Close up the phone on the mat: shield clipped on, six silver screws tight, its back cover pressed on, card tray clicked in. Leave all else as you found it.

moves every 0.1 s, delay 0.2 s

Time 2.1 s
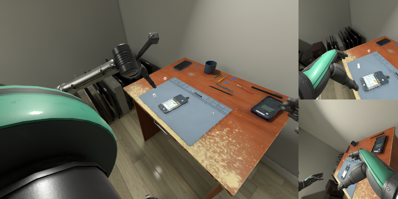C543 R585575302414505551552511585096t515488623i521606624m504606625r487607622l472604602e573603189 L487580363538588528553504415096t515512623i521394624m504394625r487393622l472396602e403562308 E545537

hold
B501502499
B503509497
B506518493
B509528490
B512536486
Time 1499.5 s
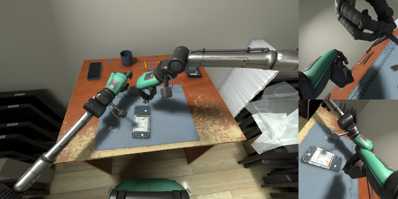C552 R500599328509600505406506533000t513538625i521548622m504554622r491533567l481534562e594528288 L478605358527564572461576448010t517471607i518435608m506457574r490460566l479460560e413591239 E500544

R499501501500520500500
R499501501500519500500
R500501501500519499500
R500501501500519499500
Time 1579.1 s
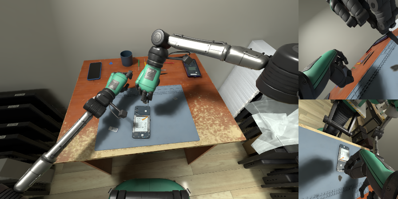C552 R503598329492599508479506402000t513538625i521548622m504554623r491533567l481534562e570537297 L478605359527564572461576448010t517471607i518435608m506457574r490460566l479460560e413591239 E500544

R500501500500499499500
R501502499500506499500
R500501500500506500500
R500500500
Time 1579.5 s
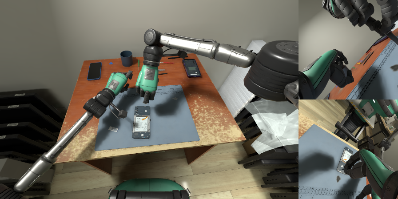C552 R503599329492599508483506402000t513538625i521548622m504554623r491533567l481534562e567537297 L478605359527564572461576448010t517471607i518435608m506457574r490460566l479460560e413591239 E500544

R500499500500501500500
R500499500
hold
hold
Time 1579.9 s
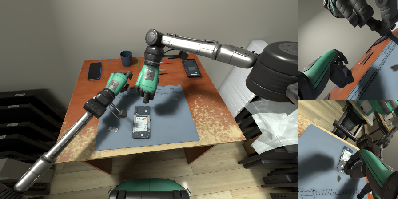C552 R503599329492599508480506402000t513538625i521548622m504554623r491533567l481534562e568537297 L478605359527564572461576448010t517471607i518435608m506457574r490460566l479460560e413591239 E500544

R500498500 L501499498
R500495500501501499500 L502499496
R502495501500509499500 L503499495
R505498503500519500500 L503499495
R509500505500532500500e530500494
R512500507500543500500e540497490
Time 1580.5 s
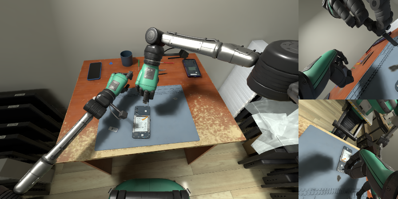C552 R503598330494599509468507405000t513538625i521548622m504554623r491533567l481534562e571536296 L479605357527564572461576448010t517471607i518435608m506457574r490460566l479460560e414592238 E500544

R514499509500549500500e544496486
R513499509499550500500e542496484
R512499509499550500500e538494483 L500500499
R512500510500550500500e534491483
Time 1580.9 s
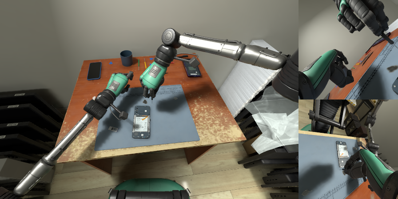C552 R508598333500599511424507436000t513538625i521548622m504554623r491533567l481534562e587535291 L479605357527564572461576448010t517471607i518435608m506457574r490460566l479460560e414592237 E500544

R513499511500550500500e529486484
R513500511500549500500e523483486
R512499512500549500500
R511499512500548500500
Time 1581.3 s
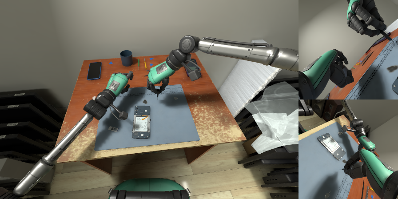C552 R514598337508599507401508508000t513538625i521548622m504554623r491533567l481534562e598530285 L479605356527564572461576448010t517471607i518435608m506457574r490460566l479460560e413592237 E500544

R512500512500549500500
R513500513500549500500
R514499514500550500500
R515500515499551500500e490497507
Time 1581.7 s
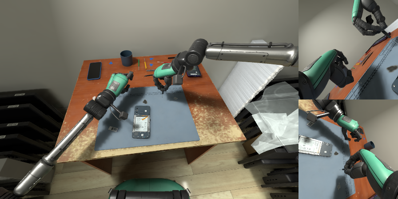C552 R518598341511599501422508562000t513538625i521548622m504554623r491533567l481534562e601525284 L479605356527564572461576448010t517471607i518435608m506457574r490460566l479460560e414592237 E500544

R516500516500551499500e484498511
R516500516500551499500e482500512
R517500515500551499500e478503514
R517500514499550499500e476503514
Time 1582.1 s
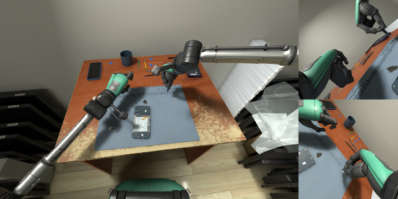C552 R524598347509599494479508597000t513538625i521548622m504554623r491533567l481534562e596524287 L479605357527564572461576448010t517471607i518435608m506457574r490460566l479460560e414592237 E500544

R515500511499543499500e478504512
R511500508499533499500e480504510
R507502504499520499500
R503504502
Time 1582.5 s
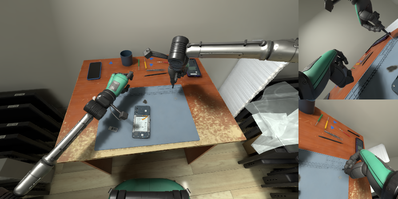C552 R530598352503599489540508591000t513538625i521548622m504554623r491533567l481534562e588525291 L479605356527564572461576448010t517471607i518435608m506457574r490460566l479460560e414592237 E500544

R500505500
R500504500
hold
hold
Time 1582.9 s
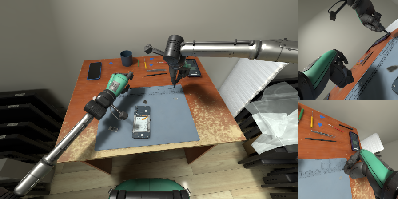C552 R531599353503599488551509586000t513538625i521548622m504554623r491533567l481534562e587527292 L479605357527564572461576448010t517471607i518435608m506457574r490460566l479460560e414592237 E500544

hold
R500501500
hold
R500502500
hold
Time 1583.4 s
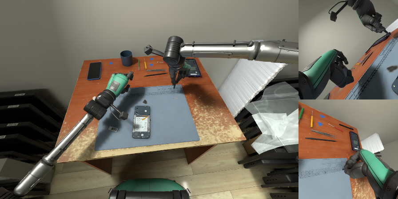C552 R531600353503599488551509586000t513538625i521548622m504554623r491533567l481534562e586527292 L479605357527564572461576448010t517471607i518435608m506457574r490460566l479460560e414592237 E500544

R500501499
hold
hold
hold
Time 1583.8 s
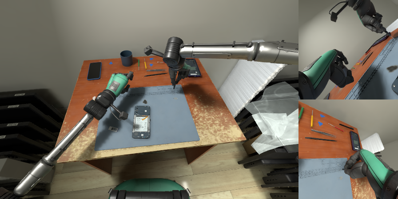C552 R531600353503599488551509586000t513538625i521548622m504554623r491533567l481534562e586527292 L479605356527564572461576448010t517471607i518435608m506457574r490460566l479460560e414592237 E500544

hold
hold
hold
hold
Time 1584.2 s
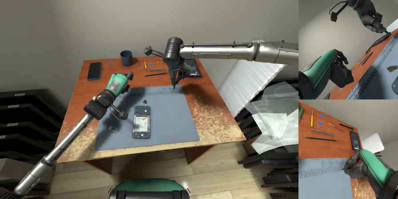C552 R531600353503599488551509586000t513538625i521548622m504554623r491533567l481534562e586527292 L479605356527564572461576448010t517471607i518435608m506457574r490460566l479460560e414592237 E500544

hold
hold
hold
hold
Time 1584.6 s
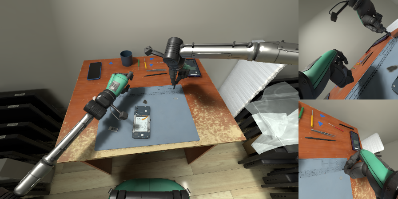C552 R531600353503599488551509586000t513538625i521548622m504554623r491533567l481534562e586527292 L479605356527564572461576448010t517471607i518435608m506457574r490460566l479460560e414592237 E500544

hold
R500499499
R500497499
R500496500
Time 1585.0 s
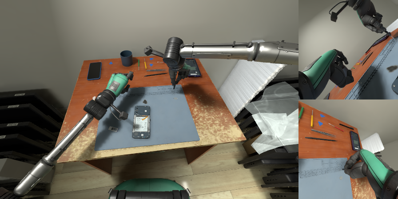C552 R531600353503599488551509586000t513538625i521548622m504554623r491533567l481534562e586527292 L479605356527564572461576448010t517471607i518435608m506457574r490460566l479460560e414592237 E500544

R500495500
R500495500
R500494500
hold
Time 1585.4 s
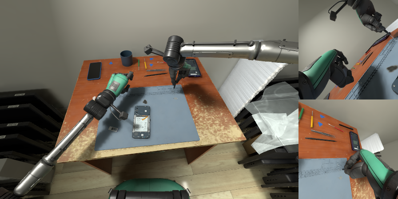C552 R531599353503599488551509586000t513538625i521548622m504554623r491533567l481534562e587527292 L479605357527564572461576448010t517471607i518435608m506457574r490460566l479460560e414592237 E500544

hold
hold
hold
hold
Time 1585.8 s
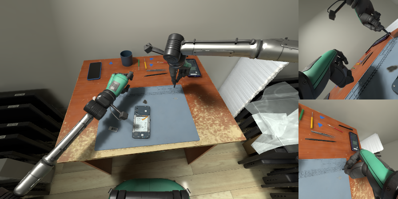C552 R531598353503599488551509586000t513538625i521548622m504554623r491533567l481534562e587526292 L479605357527564572461576448010t517471607i518435608m506457574r490460566l479460560e414592237 E500544

hold
hold
hold
hold
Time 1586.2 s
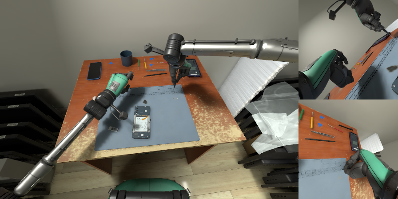C552 R531598353503599488551509586000t513538625i521548622m504554623r491533567l481534562e587526292 L479605356527564572461576448010t517471607i518435608m506457574r490460566l479460560e414592237 E500544

hold
hold
hold
hold
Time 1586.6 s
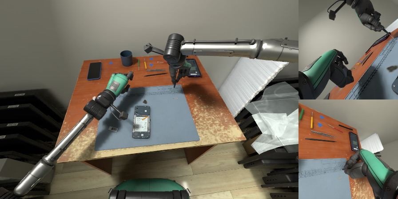C552 R531598353503599488551509586000t513538625i521548622m504554623r491533567l481534562e587526292 L479605356527564572461576448010t517471607i518435608m506457574r490460566l479460560e414592237 E500544

hold
hold
hold
hold
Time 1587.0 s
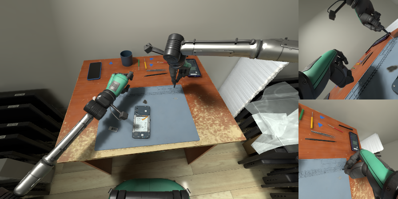C552 R531598353503599488551509586000t513538625i521548622m504554623r491533567l481534562e587526292 L479605356527564572461576448010t517471607i518435608m506457574r490460566l479460560e414592237 E500544

hold
hold
hold
hold
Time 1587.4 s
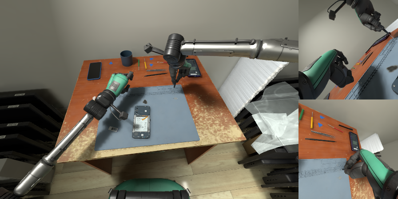C552 R531598353503599488551509586000t513538625i521548622m504554623r491533567l481534562e587526292 L479605356527564572461576448010t517471607i518435608m506457574r490460566l479460560e414592237 E500544

hold
hold
hold
hold
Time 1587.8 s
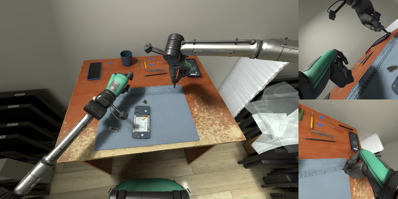C552 R531598353503599488551509586000t513538625i521548622m504554623r491533567l481534562e587526292 L479605356527564572461576448010t517471607i518435608m506457574r490460566l479460560e414592237 E500544

hold
hold
hold
hold
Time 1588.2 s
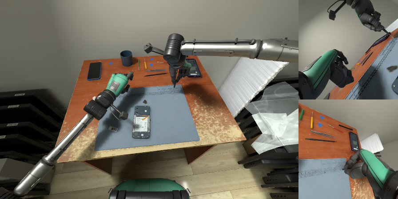C552 R531598353503599488551509586000t513538625i521548622m504554623r491533567l481534562e587526292 L479605356527564572461576448010t517471607i518435608m506457574r490460566l479460560e414592237 E500544

hold
hold
hold
hold
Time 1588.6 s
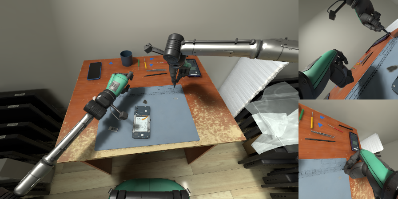C552 R531598353503599488551509586000t513538625i521548622m504554623r491533567l481534562e587526292 L479605356527564572461576448010t517471607i518435608m506457574r490460566l479460560e414592237 E500544

hold
hold
hold
hold
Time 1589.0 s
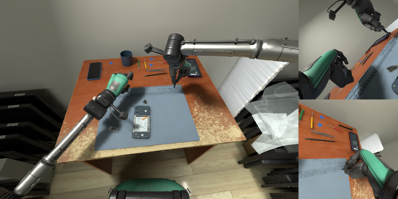C552 R531598353503599488551509586000t513538625i521548622m504554623r491533567l481534562e587526292 L479605356527564572461576448010t517471607i518435608m506457574r490460566l479460560e414592237 E500544

hold
hold
hold
R500498500
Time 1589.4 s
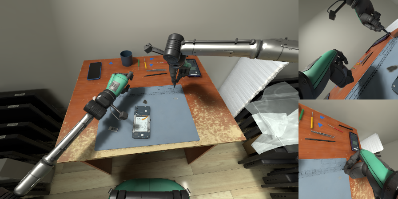C552 R531598353503599488551509586000t513538625i521548622m504554623r491533567l481534562e587526292 L479605356527564572461576448010t517471607i518435608m506457574r490460566l479460560e414592237 E500544

R500497499500498500500
R497497497500490500500
R493498494500480500500
R489499490501466500500e518494491
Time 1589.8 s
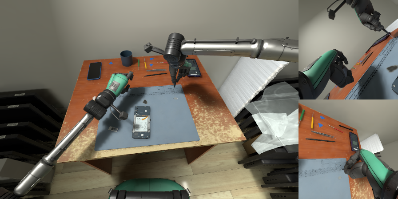C552 R531597353503599488546509588000t513538625i521548622m504554623r491533567l481534562e588526291 L479605356527564572461576448010t517471607i518435608m506457574r490460566l479460560e414592237 E500544

R486499486501455500500e523494487
R484499484500450501500e525496485
R484499484500449501500e522498486
R485500483500449501500e519499487
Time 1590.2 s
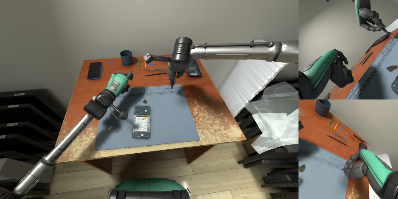C552 R526597348509599492493509599000t513538625i521548622m504554623r491533567l481534562e596524287 L479604356527563572461576448010t517471607i518435608m506457574r490460566l479460560e414591237 E500544

R485499484500449501500e514499490
R486499485500449501500e509500493
R487500485500450501500e504504497
R488499486501451501500e500508500
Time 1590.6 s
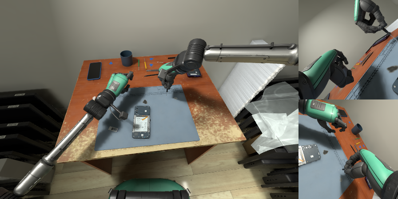C552 R520597342512599499430509571000t513538625i521548622m504554623r491533567l481534562e601524283 L479605356527564572461576448011t517471607i518435608m506457574r490460566l479460560e413592237 E500544

R488500486500451501500e495514504
R488500487500450501500e490518508
R488500487499449501500e484518511
R488500487500449501500e478516514
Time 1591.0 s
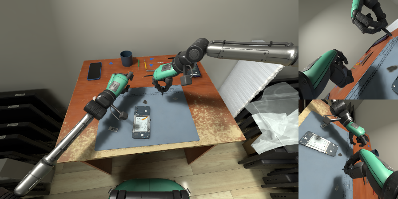C552 R515597337509599507401508511000t513538625i521548622m504554623r491533567l481534562e600528285 L479605357527564572461576448010t517471607i518435608m506457574r490460566l479460560e414592237 E500544

R487499488500449501500e471512516
R487500489500448501500e465510518
R487499489500448501500e461507518
R488500490500449500500e458504516
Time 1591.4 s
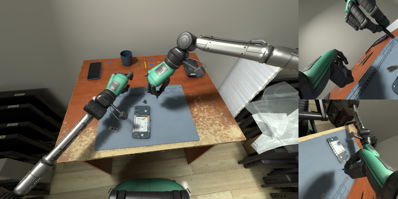C552 R510597332501599511418507444000t513538625i521548622m504554623r491533567l481534562e589533290 L479604356527564572461576448010t517471607i518435608m506457574r490460566l479460560e414592237 E500544

R488500491501450500500e457501514
R489500492501457500500e462499511
R492500494500467500500e470499507
R495500497500482500500
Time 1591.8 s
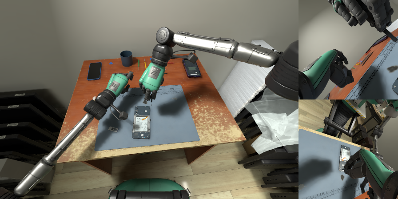C552 R505597328493599509471507404000t513538625i521548622m504554623r491533567l481534562e573535296 L479605356527564572461576448011t517471607i518435608m506457574r490460566l479460560e414592237 E500544

R498502499500495500500
R500504499500504499500
R501502500500506499500
R500501499500506500500
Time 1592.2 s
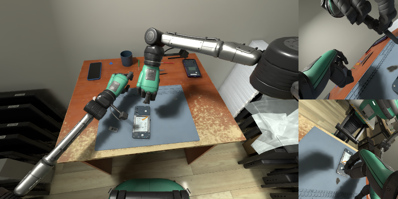C552 R504598327492599508484506401000t513538625i521548622m504554623r491533567l481534562e569535297 L479605357527564572461576448010t517471607i518435608m506457574r490460566l479460560e414592237 E500544

R500500499500505500500
hold
R500499500
hold
